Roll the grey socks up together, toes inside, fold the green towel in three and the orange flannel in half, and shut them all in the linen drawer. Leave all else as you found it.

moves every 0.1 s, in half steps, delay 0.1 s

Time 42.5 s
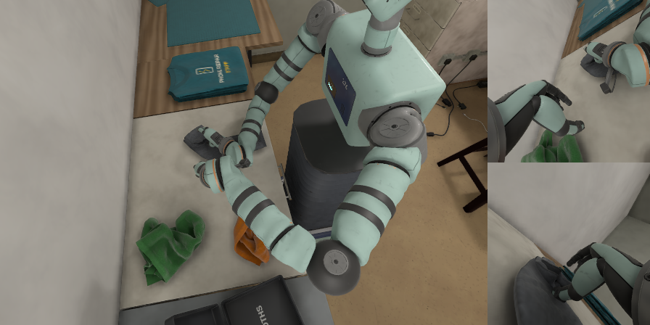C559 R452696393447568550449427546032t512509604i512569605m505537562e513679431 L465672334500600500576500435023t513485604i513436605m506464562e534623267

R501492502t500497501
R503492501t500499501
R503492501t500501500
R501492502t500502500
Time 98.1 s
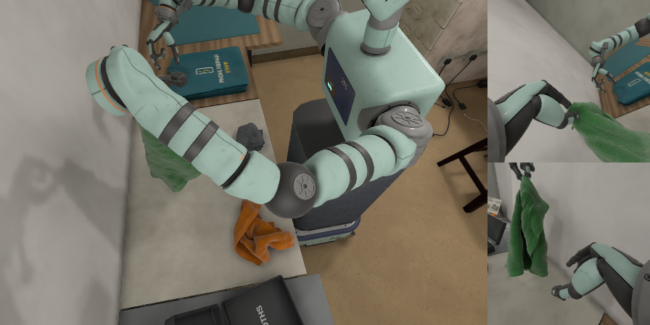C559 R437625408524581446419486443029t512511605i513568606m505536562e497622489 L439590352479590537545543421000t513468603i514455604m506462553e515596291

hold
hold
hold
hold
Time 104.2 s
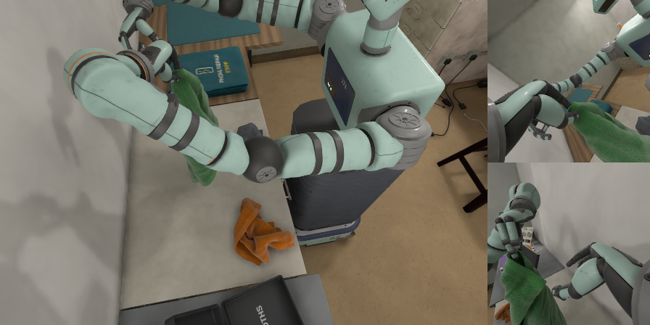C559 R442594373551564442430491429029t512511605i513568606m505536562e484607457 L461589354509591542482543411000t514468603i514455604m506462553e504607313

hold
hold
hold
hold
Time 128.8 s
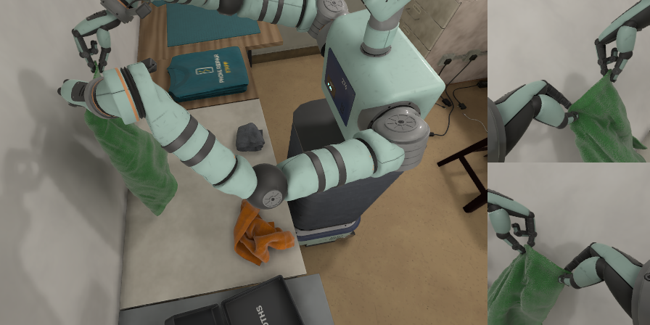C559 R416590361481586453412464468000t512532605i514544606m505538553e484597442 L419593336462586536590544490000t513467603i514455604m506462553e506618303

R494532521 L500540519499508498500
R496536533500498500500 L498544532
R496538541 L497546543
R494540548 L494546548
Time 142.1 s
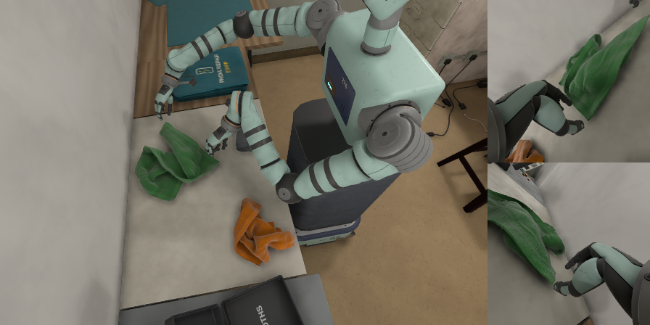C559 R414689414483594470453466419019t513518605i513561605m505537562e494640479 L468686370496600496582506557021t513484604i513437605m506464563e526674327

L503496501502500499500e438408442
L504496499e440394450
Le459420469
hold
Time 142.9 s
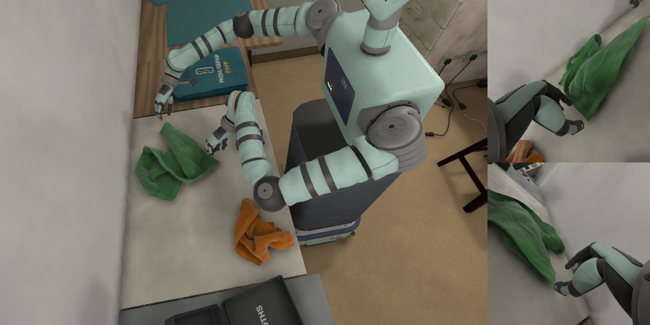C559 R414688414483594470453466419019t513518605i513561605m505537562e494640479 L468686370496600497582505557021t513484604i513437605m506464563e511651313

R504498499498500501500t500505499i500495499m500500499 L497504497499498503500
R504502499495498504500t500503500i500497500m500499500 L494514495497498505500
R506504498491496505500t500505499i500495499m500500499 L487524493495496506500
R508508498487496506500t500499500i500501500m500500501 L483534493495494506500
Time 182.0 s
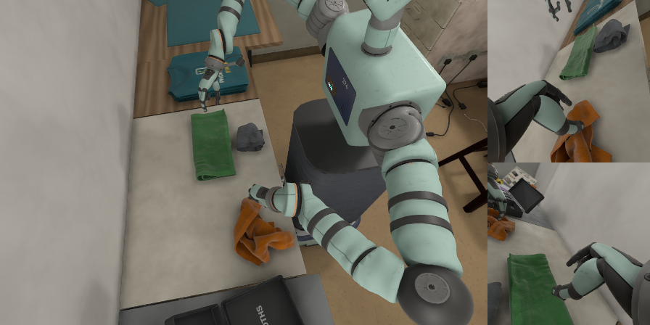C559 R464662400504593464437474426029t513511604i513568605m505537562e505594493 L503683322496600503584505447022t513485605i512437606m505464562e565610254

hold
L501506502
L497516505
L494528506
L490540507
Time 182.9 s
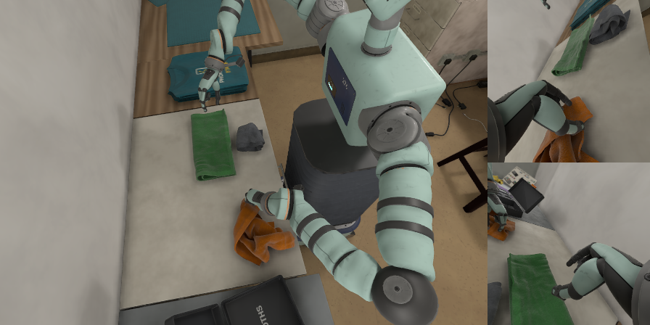C559 R464662400504593464437474426029t513511604i513568605m505537562e505594493 L500696324496600503584505447022t513485605i512437606m505464562e558620255

L501522502
L501512502
hold
L502504499i501499500
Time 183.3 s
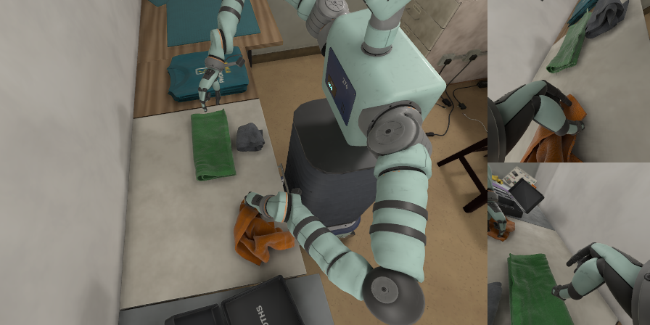C559 R464662400504593464437474426029t513511604i513568605m505537562e505594493 L499702324495600503584506447022t513485605i512437605m505464562e557625255

L502504499t500499500
hold
Lt500497499i501502500
Lt500492499i501507500m500500499
Lt500487498i501512498m500500497
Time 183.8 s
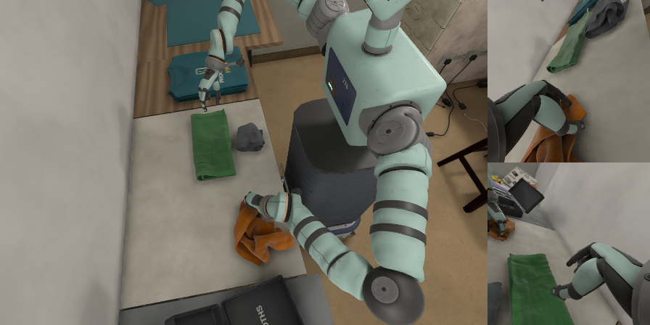C559 R464662400504593464437474426029t513511604i513568605m505537562e504594493 L499702324495600503584506447020t513484604i513438605m505464562e557625255

L503504501t501487498i502513498
R502498499 Lt501489498i502513497m500500497
L504502499t500492498i501510498m500500497
L504502499t500495499i500508499
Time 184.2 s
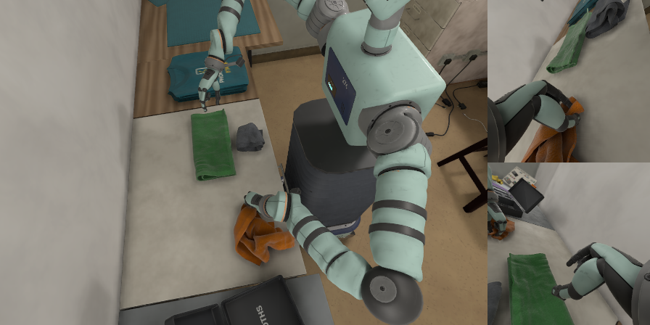C559 R464662400504593464437474426029t513511604i513568605m505537562e504594493 L499702324495600503584506447002t514470602i514449603m505464559e557625256

L502502499t500495499i500506499m500500497
Lt500495499i501506499
L502502499t500494498i501507498m500500497
hold
L502502499i501507498m500499498
L502502499
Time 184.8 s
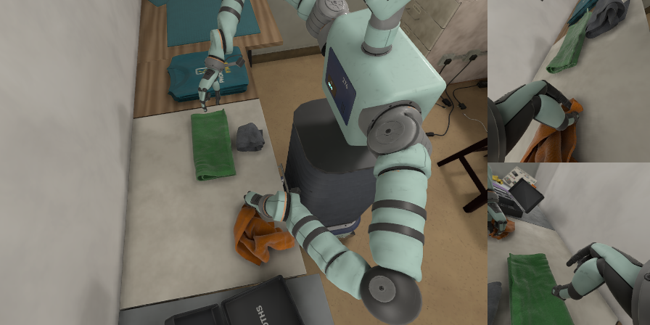C559 R464662400504593464437474426029t513511604i513568605m505537562e504594493 L498702325495600503584506447000t514468602i514452603m506464554e556626256

L502502499t500494498i501507498
Lm500499499
L502502499i501507498
L500502500t500493498
Li501507498
Li501507498
hold
Lt500492498
Li501508498
hold
Lt500491497i501508497
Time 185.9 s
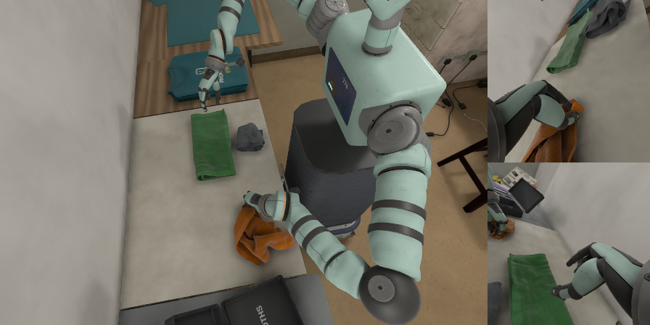C559 R464662400504593464437474426029t513511604i513568605m505537562e504594493 L498702325495600503584506447000t514468603i514454604m506462552e556626256

Lt500490497i502509497
hold
R499498498499500498500 L497496499
R497496497 L493486498e490482501
R494496494499502496500 L486470496t500490496i501510496
R493494490498504494500 L480452498
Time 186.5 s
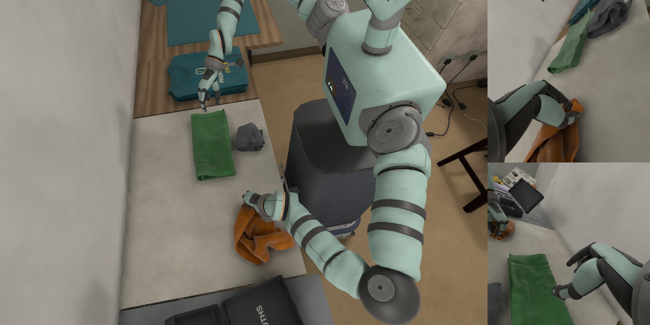C559 R464662400504593464437475426029t513511604i513568605m505537562e504593492 L497701325495600503584506447000t514468603i515453604m506462552e555624256

R490494488496504493500 L476440497t500489496
R488494487495504491500 L470432497500502500500
R487494485495504491500 L463428497501504502500
R485492486498504492500 L460426498501504504500
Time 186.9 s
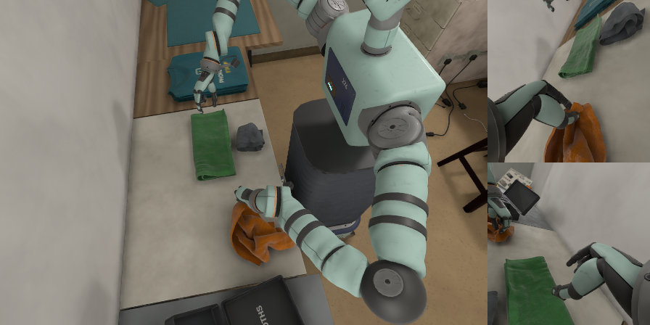C559 R461661397509592461434477429029t513511604i513568605m505537562e502588486 L491689324496600503584505446000t514468603i514453604m506462552e553615257

R484492488498506492500 L454426502504508505500
R484492488496506493500 L449424506506510506500
R486494488496504493500 L446422509504512507500
R486494490498504492500 L445422511505512509500
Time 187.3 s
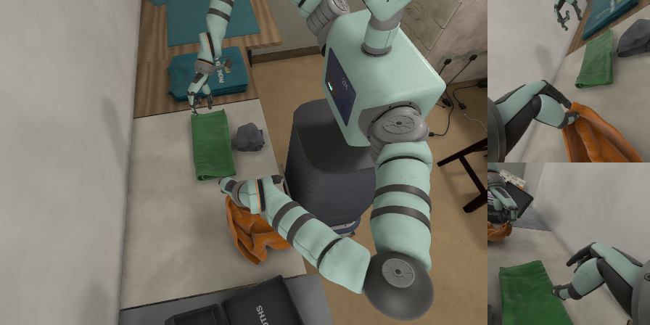C559 R457660394513590458430479432029t513511604i513568605m505537562e499580475 L480672324492600506581510442000t514468603i514453604m506462552e551606258

R486494488496506493500e491492471 L444422509507512508500
R487494485496506493500e489502478 L446422509507514508500
R488492487495506491500e489504478 L450420508507514508500
R486494488495504491500e491502478 L454418508507514508500
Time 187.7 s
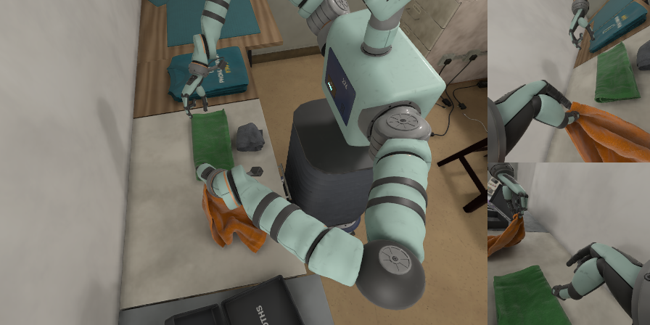C559 R454659391517588455426481435029t513511604i513568605m505537562e497577468 L467655326487599511574517435000t514468603i514453604m506462552e546601261

R486494488496504493500 L458414507509514508500
R486494488496506493500 L462412506509514508500
R486492488494506494500 L466410505509516508500
R488494487494506494500e489510487 L468412506509516508500
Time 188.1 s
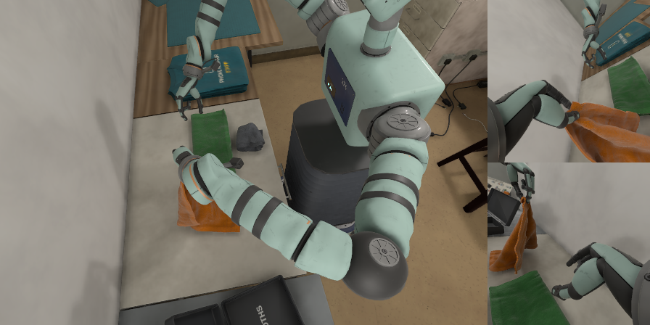C559 R450658388521585451422484439029t513511604i513568605m505537562e496577464 L457637327484597519565525428000t515467603i514453604m506462552e541600264

R488494489496506493500e491510490 L470422505509512508500
R491496492496504495500e491510490 L475434506506510506500
R494496495497502497500e494508494 L483450505504508505500
R497496497497502499500e495508497 L490468503503504503500
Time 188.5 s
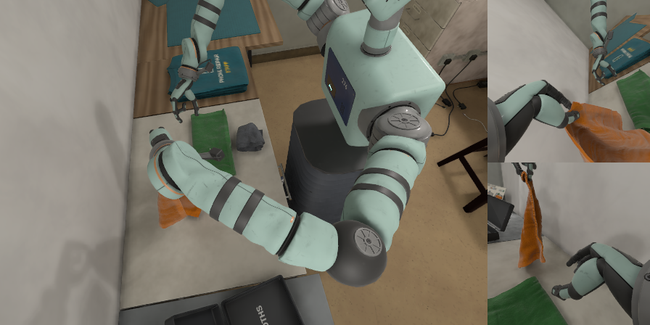C559 R447658385523582448419486442029t513511604i513568605m505537562e494579462 L450620328481595526556532423000t515467603i514453605m506462552e535599268

Re495508497 L498484501503502501500
hold
hold
R503496501
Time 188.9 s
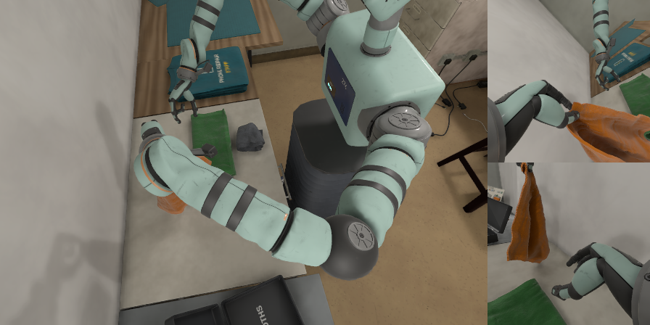C559 R446657384523581447419486443029t513511604i513568605m505537562e494579462 L449616329481594528553534423000t515467603i514453605m506462552e533599270

hold
hold
L501498504
hold
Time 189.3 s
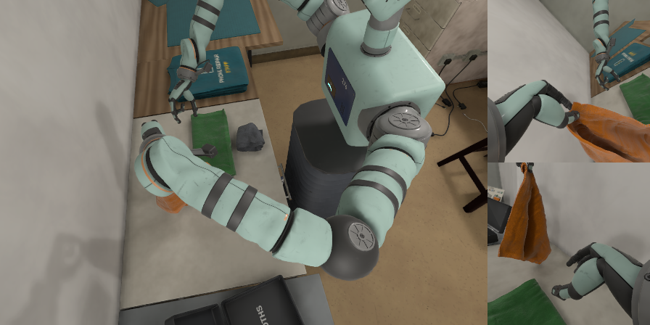C559 R446657384523581447419486443029t513511604i513568605m505537562e494579462 L449616328481594528553534423000t515467603i514453605m506462552e533599270

hold
hold
hold
hold
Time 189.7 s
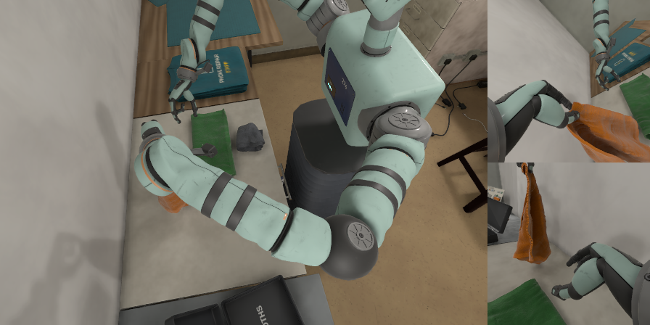C559 R446657384523581447419486443029t513511604i513568605m505537562e494579462 L448616329481594528553534423000t515467603i514453605m506462552e533599270

hold
hold
hold
hold
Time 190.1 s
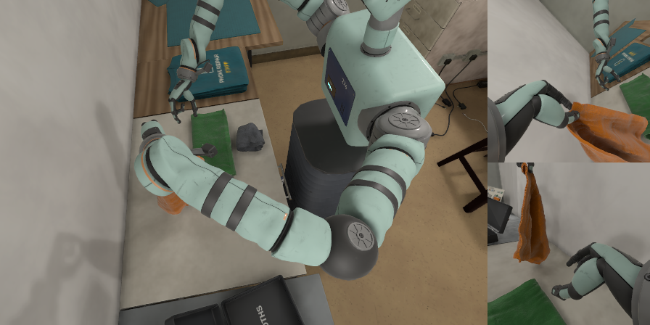C559 R446657384523581447419486443029t513511604i513568605m505537562e494579462 L448616329481594528553534423000t515467603i514453605m506462552e533599270

hold
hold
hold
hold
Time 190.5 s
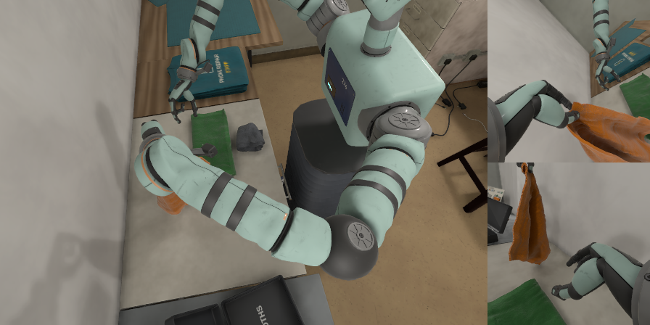C559 R446657384523581447419486443029t513511604i513568605m505537562e494579462 L448616329481594528553534423000t515467603i514453605m506462552e533599270

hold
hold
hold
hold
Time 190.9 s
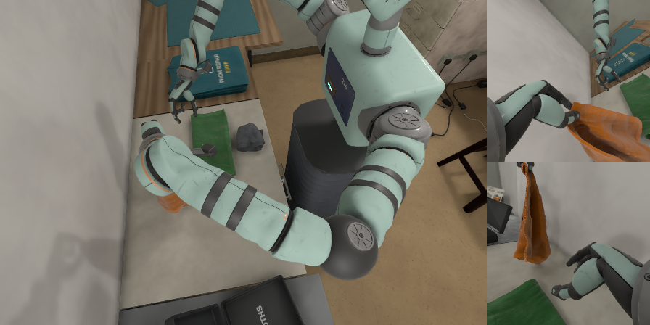C559 R446657384523581447419486443029t513511604i513568605m505537562e494579462 L448616329481594528553534423000t515467603i514453605m506462552e533599270

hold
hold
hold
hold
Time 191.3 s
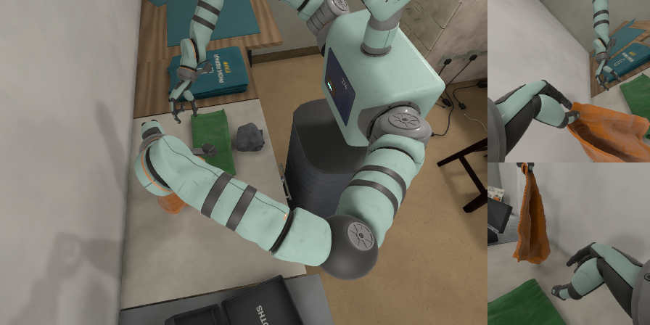C559 R446657384523581447419486443029t513511604i513568605m505537562e494579462 L448616329481594528553534423000t515467603i514453605m506462552e533599270

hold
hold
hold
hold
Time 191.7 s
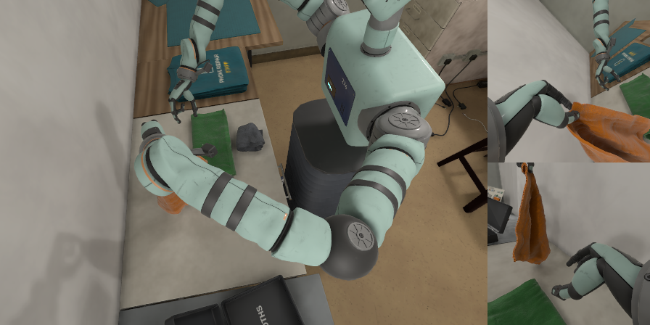C559 R446657384523581447419486443029t513511604i513568605m505537562e494579462 L448616329481594528553534423000t515467603i514453605m506462552e533599270

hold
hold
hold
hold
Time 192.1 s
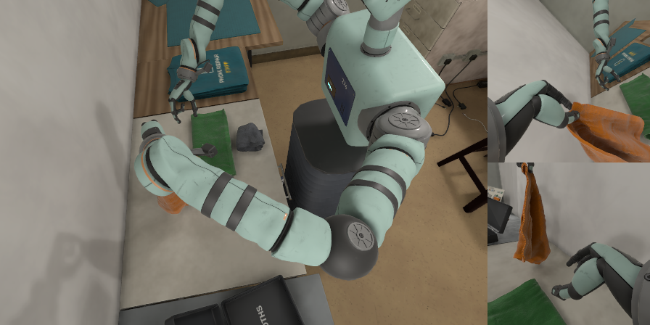C559 R446657384523581447419486443029t513511604i513568605m505537562e494579462 L448616329481594528553534423000t515467603i514453605m506462552e533599270

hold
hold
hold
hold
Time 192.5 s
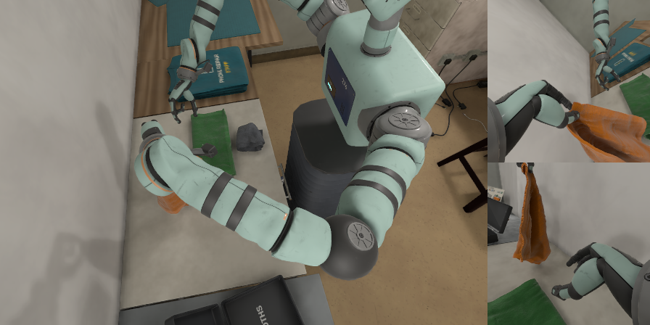C559 R446657384523581447419486443029t513511604i513568605m505537562e494579462 L448616329481594528553534423000t515467603i514453605m506462552e533599270

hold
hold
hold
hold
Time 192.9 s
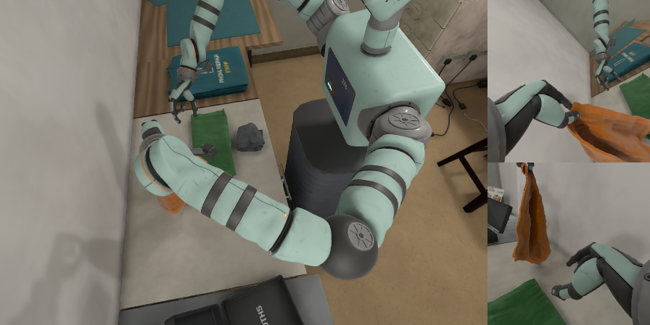C559 R446657384523581447419486443029t513511604i513568605m505537562e494579462 L448616329481594528553534423000t515467603i514453605m506462552e533599270

R503498501499500498500e495512506
Re494528527
Re494534533
Re496528527
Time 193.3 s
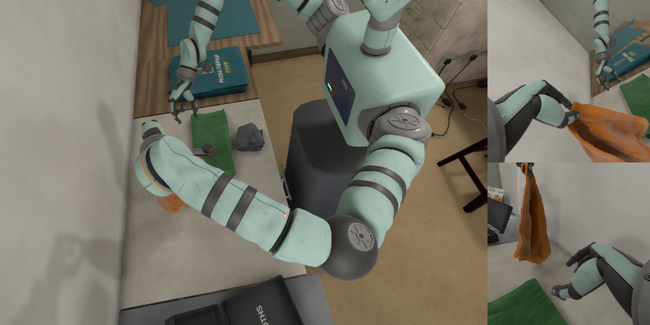C559 R446657384524581446419487443029t513511604i513568605m505537562e494582465 L448616329481594528553534423000t515467603i514453605m506462552e533599270

Re495524518
Re495526516
Re497524518
Re495524512
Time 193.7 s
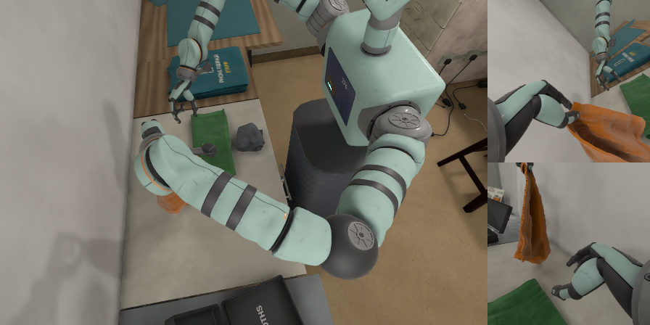C559 R446657384524581446419487443029t513511604i513568605m505537562e493587471 L448616329480594528553534423000t515467603i514453605m506462552e533599270

Re498520513
Re497520511
Re497520509
hold
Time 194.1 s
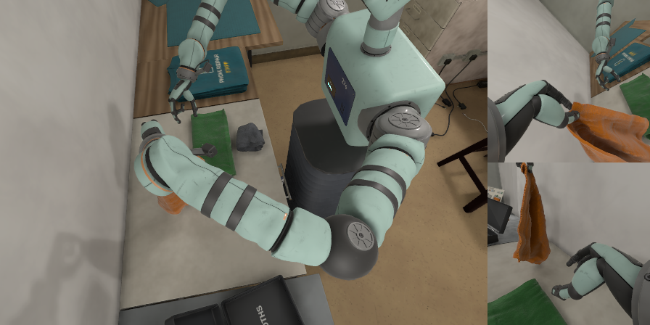C559 R446657384524581446419487443029t513511604i513568605m505537562e493591474 L448616329481594528553534423000t515467603i514453605m506462552e533599270

hold
hold
hold
hold
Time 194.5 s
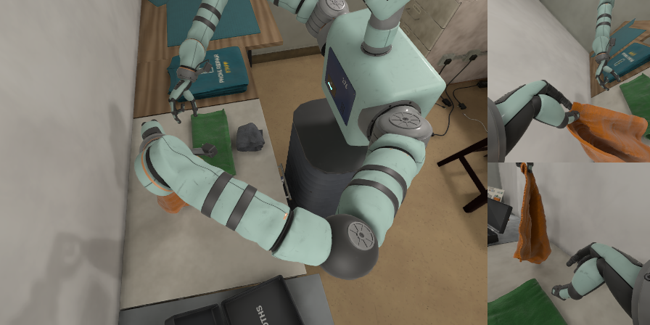C559 R446657384524581446419487443029t513511604i513568605m505537562e493593475 L448616329481594528553534423000t515467603i514453605m506462552e533599270

hold
R506498494500506500500
R510500486497512499500
R516504478497520497500
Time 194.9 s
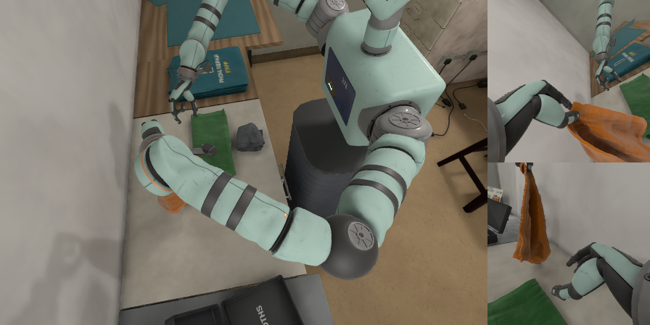C559 R447658384523581446418487445029t513511604i513568605m505537562e493592474 L448616329481594528553534423000t515467603i514453605m506462552e533599270

R521508468494528495500
R527510458492536494500e488488456
R531512452492542494500e484502455
R533514452492544494500e479520460
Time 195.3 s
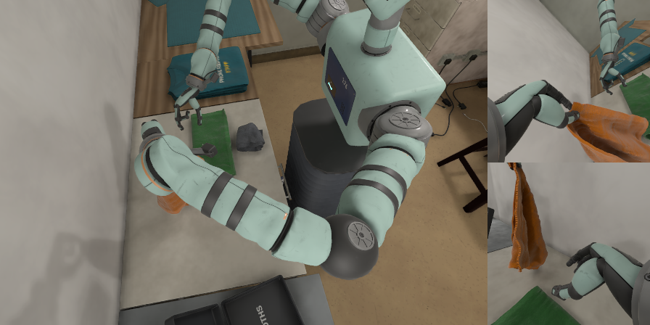C559 R450659376514577438408488464029t513511604i513568605m505537562e492588468 L448616329481594528553534423000t515467603i514453605m506462552e533599270

R532514454490544495500e474544464
R529514459491540497500e473562473
R525510465491532499500e474582485
R517504476493524498500e482578489
